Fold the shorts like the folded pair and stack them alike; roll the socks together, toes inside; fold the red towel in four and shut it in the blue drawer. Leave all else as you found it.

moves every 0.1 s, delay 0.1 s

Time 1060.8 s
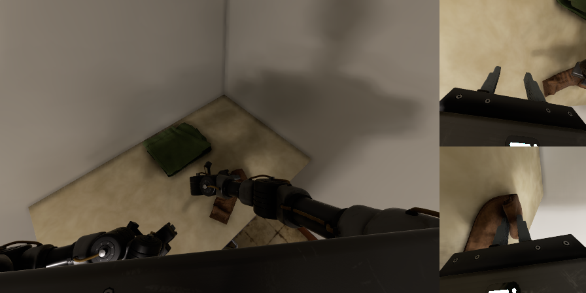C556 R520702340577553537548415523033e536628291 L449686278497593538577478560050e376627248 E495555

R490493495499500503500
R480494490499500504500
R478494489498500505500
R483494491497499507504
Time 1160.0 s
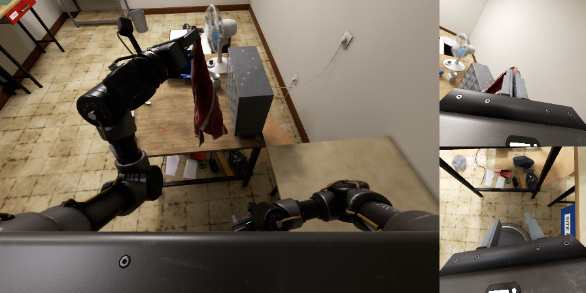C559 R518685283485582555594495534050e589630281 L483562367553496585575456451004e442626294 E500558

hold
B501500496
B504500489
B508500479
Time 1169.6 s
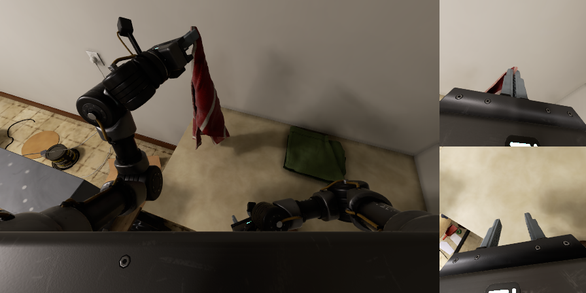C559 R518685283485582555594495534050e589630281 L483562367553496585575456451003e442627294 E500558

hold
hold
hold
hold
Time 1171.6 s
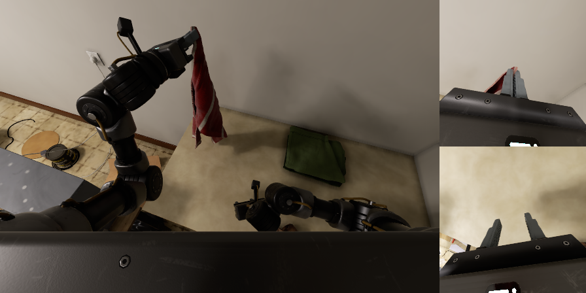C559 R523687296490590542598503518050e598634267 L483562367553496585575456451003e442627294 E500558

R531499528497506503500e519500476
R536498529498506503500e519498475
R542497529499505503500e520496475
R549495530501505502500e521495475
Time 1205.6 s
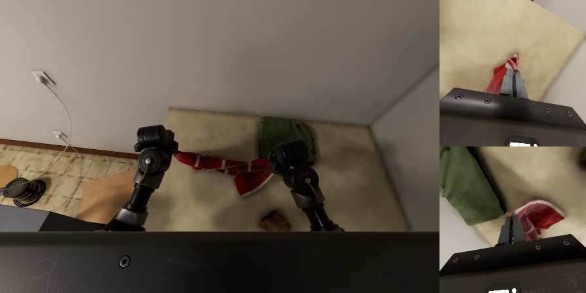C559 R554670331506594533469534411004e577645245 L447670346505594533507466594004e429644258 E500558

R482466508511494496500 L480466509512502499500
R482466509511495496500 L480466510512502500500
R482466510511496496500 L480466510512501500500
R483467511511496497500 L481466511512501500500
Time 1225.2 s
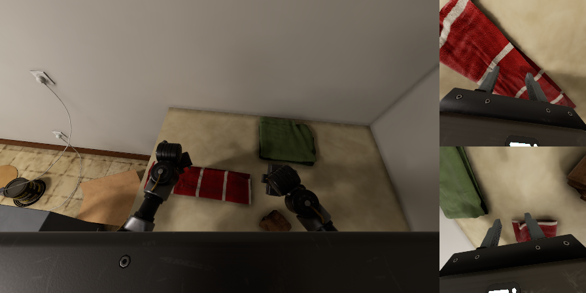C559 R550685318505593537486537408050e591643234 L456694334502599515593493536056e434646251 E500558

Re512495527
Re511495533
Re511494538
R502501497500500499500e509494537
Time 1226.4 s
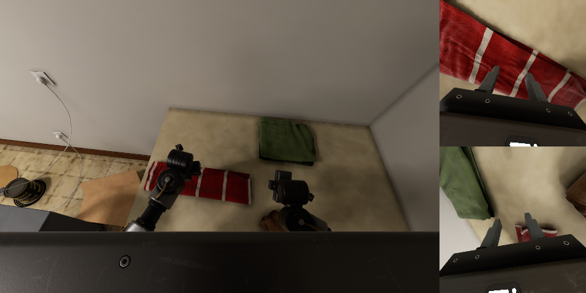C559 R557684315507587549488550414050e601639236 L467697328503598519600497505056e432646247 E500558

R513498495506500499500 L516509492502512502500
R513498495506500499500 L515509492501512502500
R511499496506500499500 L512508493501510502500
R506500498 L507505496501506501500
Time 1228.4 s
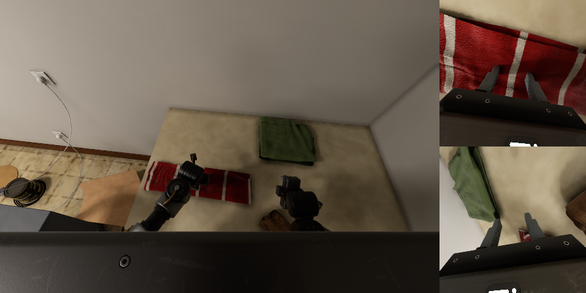C559 R563683313508582557488558419050e606636228 L474708325503598521599500486056e432646247 E500558

hold
hold
hold
L500504500500500500493
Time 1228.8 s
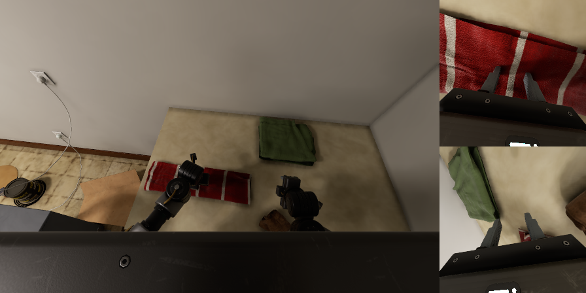C559 R563683313508582557488558419050e606636229 L474708325503598521599500486050e432646247 E500558

hold
hold
hold
L500504500500500500494
hold
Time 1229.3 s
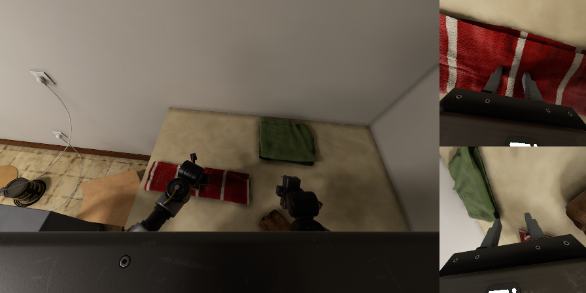C559 R563683313508582557488558419050e606636229 L474708325503598521599500486043e432646247 E500558

hold
hold
L499504500500500500493
hold
hold
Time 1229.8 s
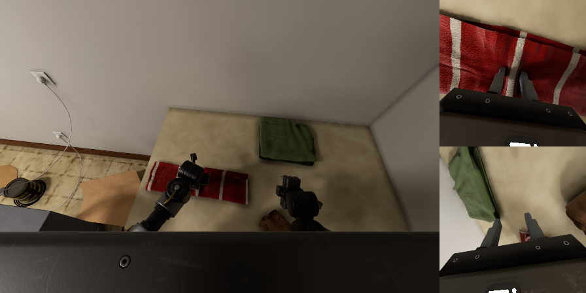C559 R563683313508582557488558419050e606636229 L474708325503598521599500486031e432646247 E500558

hold
L499504499499500500494
hold
L500504499500500500497
hold
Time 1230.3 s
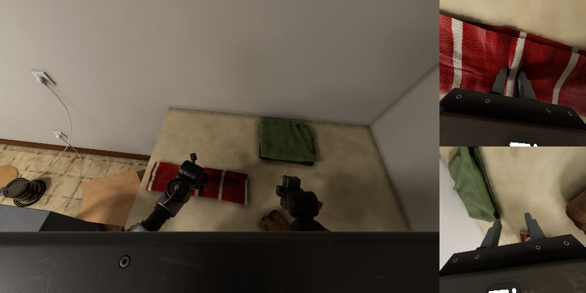C559 R563683313508582557488558419050e606636228 L474708325503598521599500486025e433646247 E500558

L499504499500500500495
hold
hold
hold
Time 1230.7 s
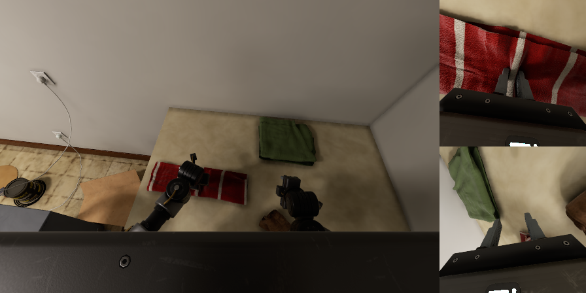C559 R563683313508582557488558419050e606636229 L474708325503598521599500486019e432646247 E500558

L499504499499500500493
hold
hold
hold
L500504499500500501493
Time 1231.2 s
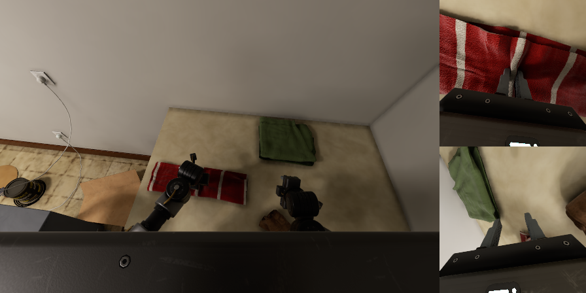C559 R563683313508582557488558419050e606636228 L474708325503598521599499486014e433646247 E500558

L500504499500500500493
L500504499499500500495
L500503499499500500495
L500504499500500500495
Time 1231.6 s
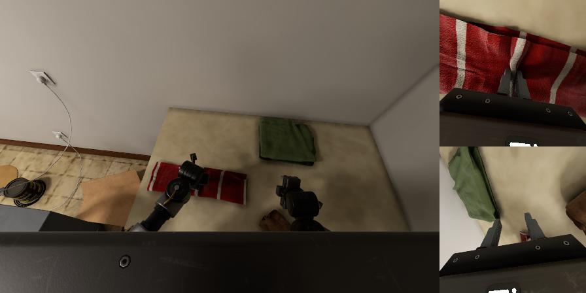C559 R563683313508582557488558419050e606636229 L474708325503598521599500486011e433646247 E500558

L500504499500500500495
L500503499499500500495
hold
hold
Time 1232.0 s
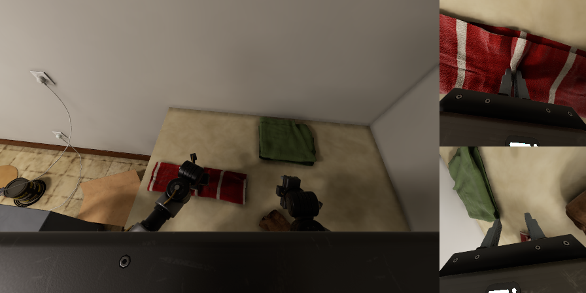C559 R563683313508582557488558419050e606636229 L474708325503598521599500486008e432646247 E500558

L500503499500500500500
hold
hold
hold
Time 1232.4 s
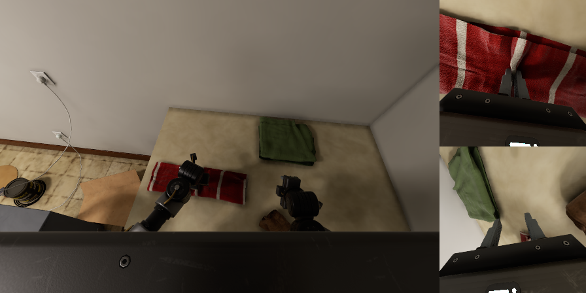C559 R563683313508582557488558419050e606636228 L474708325503598521599500486008e432646247 E500558

Le492500504
Le487499508
L499504500e487498510
Le489498510
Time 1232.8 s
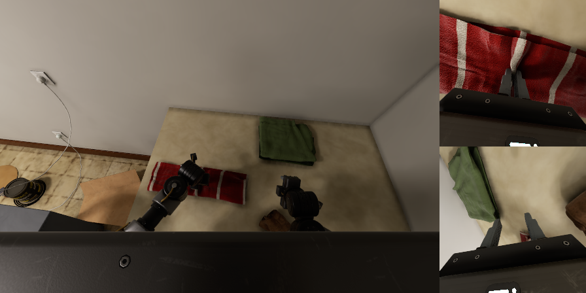C559 R563683313508582557488558419050e606636228 L474708325503598521599500486008e429646249 E500558

Le489497512
Le489497514
Le489496515
Le489495517
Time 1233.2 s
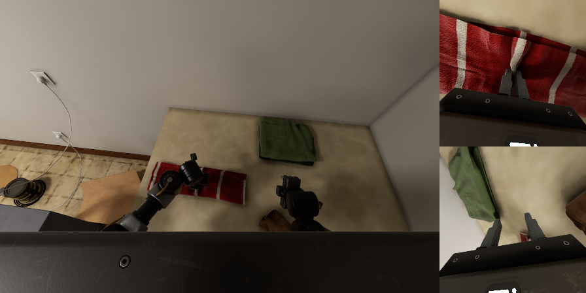C559 R563683313508582557488558419050e606636229 L474708325503598521599500486008e425645254 E500558

Le488494520
Le488493521
Le488492523
Le488490525
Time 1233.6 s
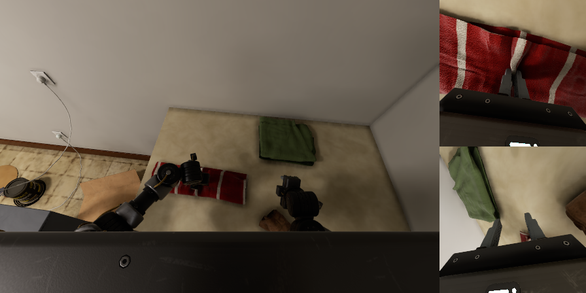C559 R563683313508582557488558419050e606636229 L474708325503598521599500486008e420643262 E500558

Le488488527
Le488486528
Le489485529
Le490484530
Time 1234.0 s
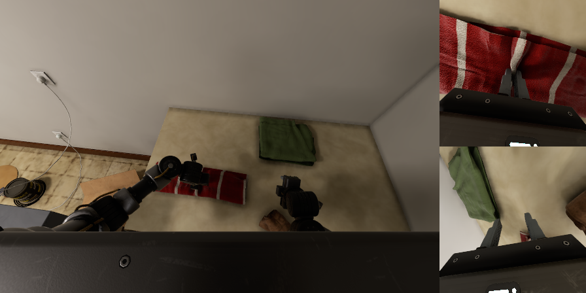C559 R563683313508582557488558419050e606636229 L474708325503598521599500486008e416638272 E500558

Le491482531
Le492480531
Le494479531
L500503499e496478530
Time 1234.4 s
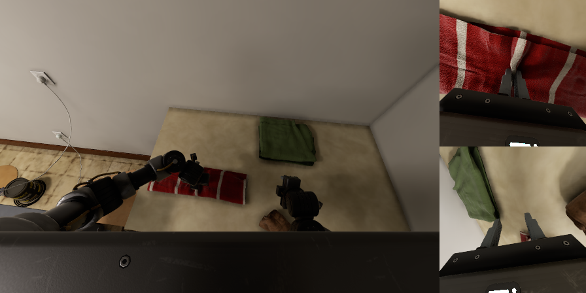C559 R563683313508582557488558419050e606636229 L474708325503598521599500486008e412631285 E500558

Le499477530
Le501476529
L499501499e501479525
L499494499e499485516
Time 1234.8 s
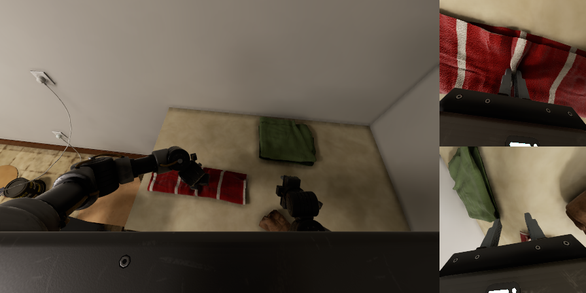C559 R563683313508582557488558419050e606636228 L474708325503598521599500486008e412620299 E500558

L499486499499500499500
L499481500499500498500
L500479500
L501477500500500499500
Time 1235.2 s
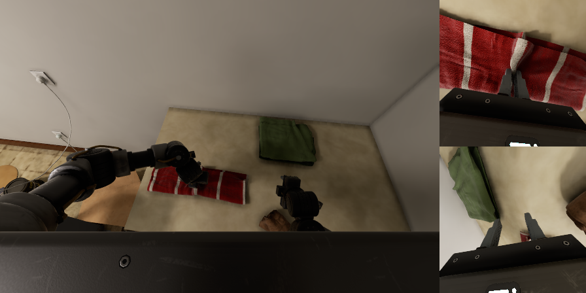C559 R563683312508582557488558419050e606636228 L474702325505598520599498486008e410617301 E500558

L501477500500500498500e494490507
L500475500499500496500e489486509
L500473500499500494500e485486508
L500472500499500493500e483488504
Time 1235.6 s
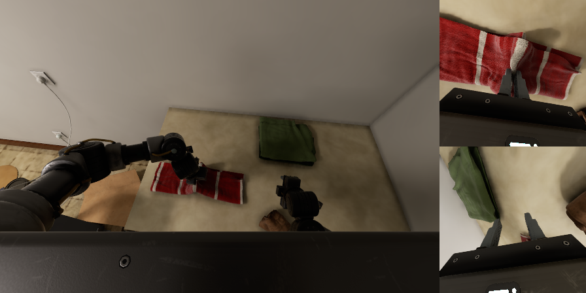C559 R563683312508582557488558419050e606636228 L474692324509598520599494486008e407613304 E500558

L499470501499500492500e481488502
L500469500498500491500e480487501
L500469501499500491500
L501469501499500491500
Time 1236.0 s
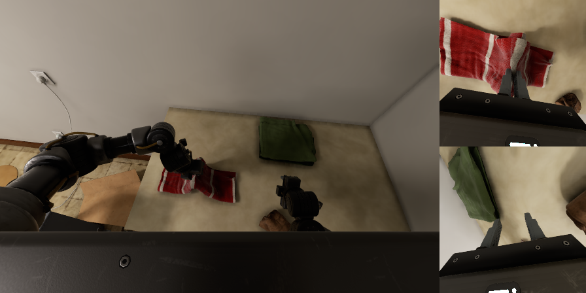C559 R563683312508582557488558419050e606636228 L474679325520596518597482487008e400608305 E500558

L501469501499500491500
L501469502499500490500
L501470502500500490500
L501471502500500490500
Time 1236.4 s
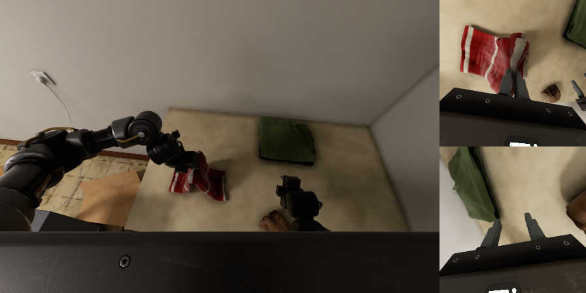C559 R563683312508582557488558419050e606636228 L474666325532593517594470487008e393603305 E500558

L501473502500499490500
L501474503500499490500
L501475503500500491500
L502477503500500492500
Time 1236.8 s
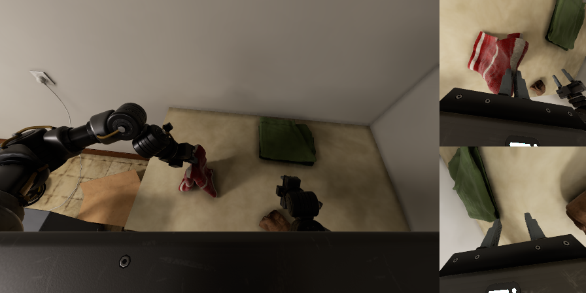C559 R563683312508582557488558419050e606636228 L474655326544588518590458488008e385599303 E500558

L501478503500500492500
L501479503500499492500
L501483502500499494500
L501491501
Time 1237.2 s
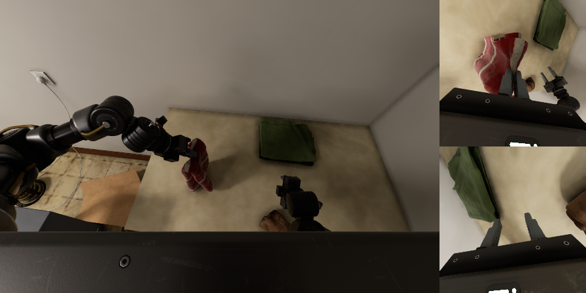C559 R563683312508582557488558419050e606636228 L475646328553583518585449489008e380596301 E500558

hold
L500499500500500499500
L500500500
L500500500
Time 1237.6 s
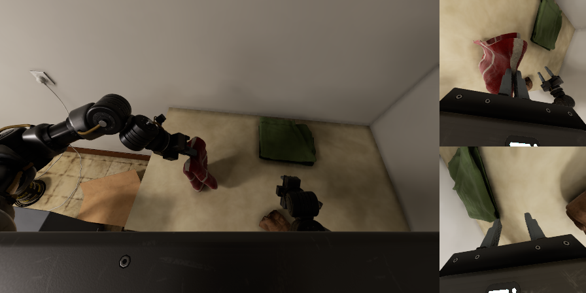C559 R563683312508582557488558419050e606636228 L475645328554582518584447489008e379596300 E500558

hold
hold
hold
hold
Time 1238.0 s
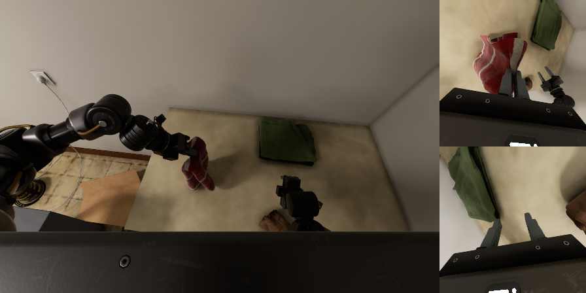C559 R563683312508582557488558419050e606636228 L475645328554582518584447489008e379596301 E500558

hold
hold
hold
hold
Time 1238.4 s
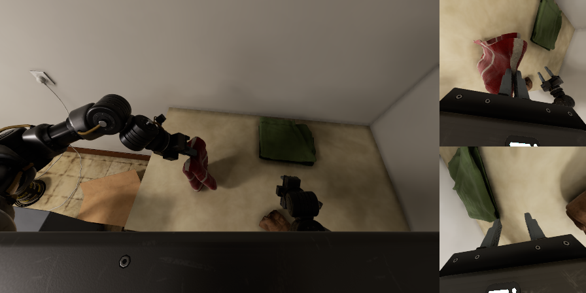C559 R563683312508582557488558419050e606636228 L475645328554582518584447489008e379596301 E500558

hold
hold
hold
hold
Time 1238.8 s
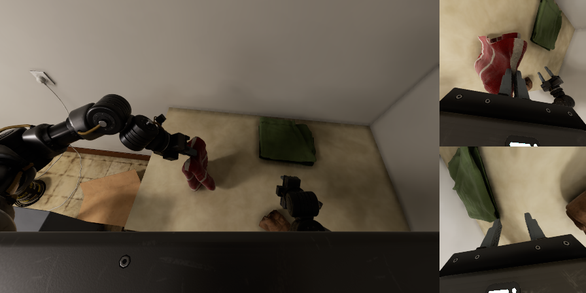C559 R563683312508582557488558419050e606636228 L475645328554582518584447489008e379596301 E500558

B498500499
B490500495
B478500489
L500498496501500499500 B465501482
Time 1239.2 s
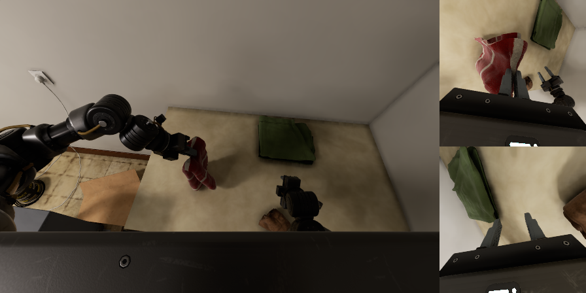C559 R563684312509582557488557419050e606636228 L475645327554582518584447489008e379596299 E500558

L501497494 B454501477
R501498495 B446501474
B440501472
B437502469
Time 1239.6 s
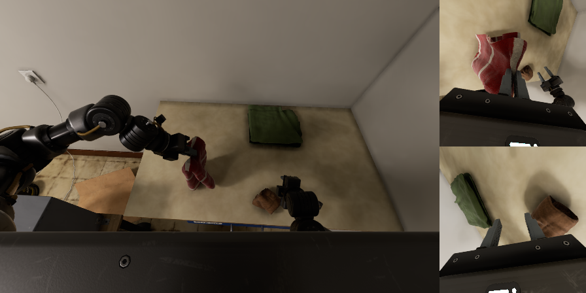C559 R563683313508582557488558419050e606636233 L475645328554582519584447488008e378596302 E500558

L500500501 B435502467
L500499500500501500500 B437502469
B441502472
B448501475
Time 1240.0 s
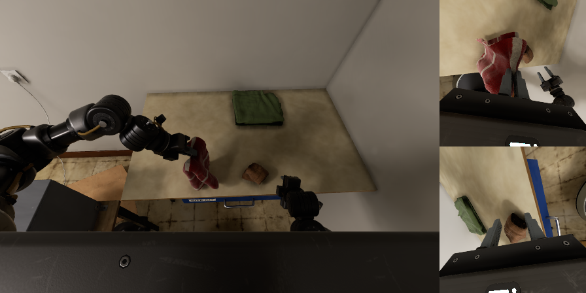C559 R563683313508582557488558419050e606636233 L475644328554582518584447488008e378596303 E500558

B457501480
B467501484
R499501503 B479500490
B491500497
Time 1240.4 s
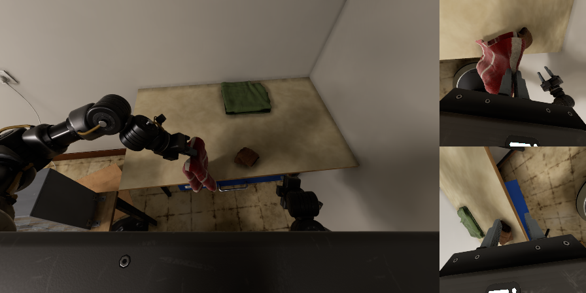C559 R563683313508581557488558419050e606636231 L475644328554582519584447488008e379596302 E500558

hold
hold
hold
hold
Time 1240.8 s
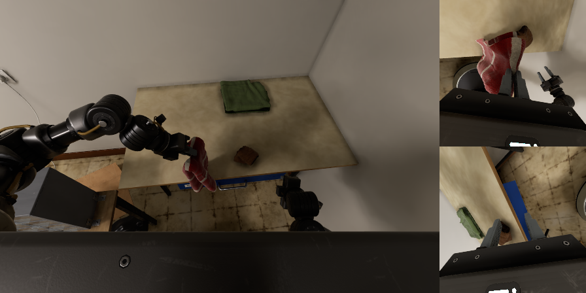C559 R563683312508582557488558419050e606636227 L475645328554582518584447488008e379596300 E500558

hold
hold
hold
hold
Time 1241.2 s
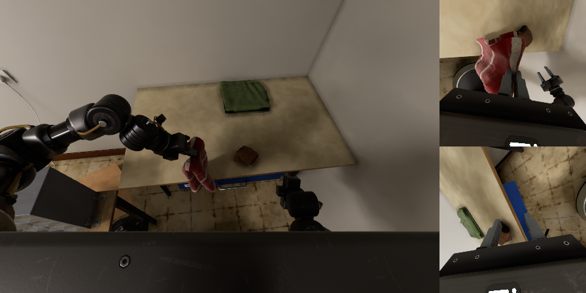C559 R563683313508582557488558419050e606636229 L475644328554582518584447488008e379596301 E500558

hold
hold
hold
hold
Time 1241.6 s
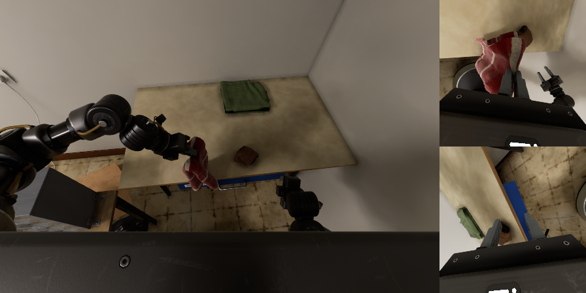C559 R563683312508582557488558419050e606636228 L475645328554582518584447488008e379596300 E500558

hold
hold
hold
hold
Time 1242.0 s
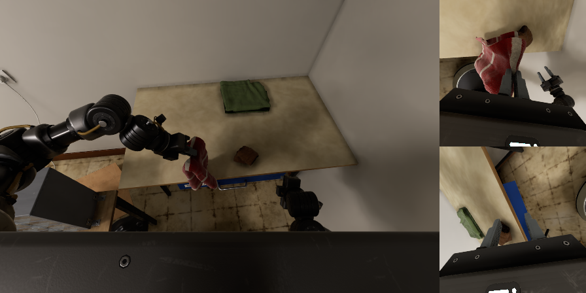C559 R563683312508582557488558419050e606636228 L475645328554582518584447488008e379596300 E500558

hold
hold
hold
hold
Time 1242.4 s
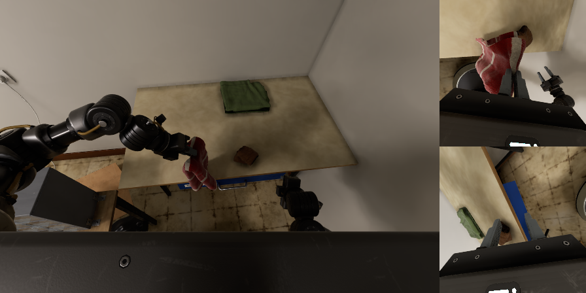C559 R563683312508582557488558419050e606636228 L475645328554582518584447488008e379596300 E500558

hold
hold
hold
hold
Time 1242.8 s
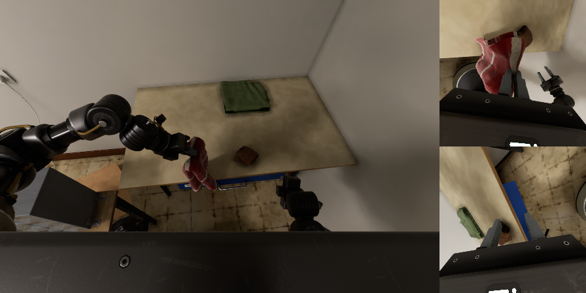C559 R563683312508582557488558419050e606636228 L475645328554582518584447488008e379596300 E500558

hold
hold
hold
hold
